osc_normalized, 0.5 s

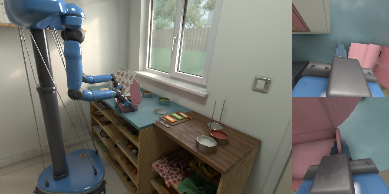R 511 -152 850, 70 1 -72, -7 -99 -8, 14. L 549 219 848, 40 -16 -90, -8 -99 14, 0. Base. Camera -41 -1307 1416, 48 81 -33, 87 -49 5

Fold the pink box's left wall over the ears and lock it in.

[0.000, -0.004, 0.000, 0.016, 0.000, -0.001, 0.79, -0.003, -0.108, 0.037, -0.220, 0.022, -0.012, 1.00, 0.000, 0.000, 0.000]
